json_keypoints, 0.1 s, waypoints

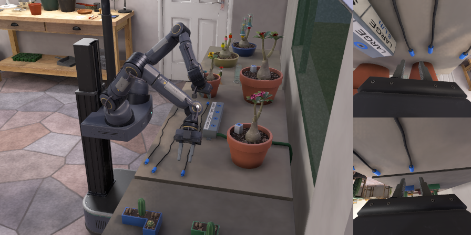R 496 -516 65, -3 -71 -70, 100 -4 0, 36. L 484 151 64, 19 58 -79, -95 32 0, 36. Base. Camera 749 -1790 933, -20 87 -46, 98 22 0
{"right": {"points": [498.9, -431.3, 149.4, 467.5, -515.3, 64.9, 523.5, -517.4, 64.7]}, "left": {"points": [461.3, 80.9, 158.5, 457.6, 159.8, 63.8, 511.0, 141.8, 63.5]}, "base": [0.0, 0.0, 0.000]}

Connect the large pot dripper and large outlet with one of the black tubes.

{"right": {"points": [499.1, -432.1, 148.2, 470.0, -515.4, 63.1, 520.0, -517.6, 62.9]}, "left": {"points": [460.5, 81.6, 158.2, 455.4, 160.9, 63.5, 511.7, 142.0, 63.2]}, "base": [0.4, 0.3, 0.000]}
